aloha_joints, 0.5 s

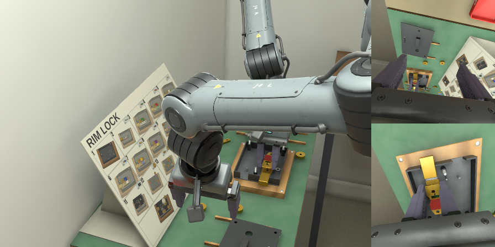R joints 78 -1 -127 105 -56 -20 -76, 263 4 60, 0 1 -100, 100 -2 0, 26. L joints 83 90 -105 119 -60 9 27, 321 378 207, 1 -38 -93, 100 0 1, 94. Torso joints 594. Base. Camera 124 1078 826, 27 -81 -52, -95 -31 -2
[1.450, 1.574, -1.834, 2.077, -1.044, 0.159, 0.473, 1.00, 1.367, -0.013, -2.220, 1.828, -0.975, -0.354, -1.327, 0.27, 0.594, 0.000, 0.000, 0.000]

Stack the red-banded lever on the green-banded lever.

[1.450, 1.574, -1.834, 2.077, -1.044, 0.159, 0.473, 1.00, 1.355, -0.016, -2.229, 1.811, -0.964, -0.357, -1.339, 0.01, 0.594, 0.000, 0.000, 0.000]
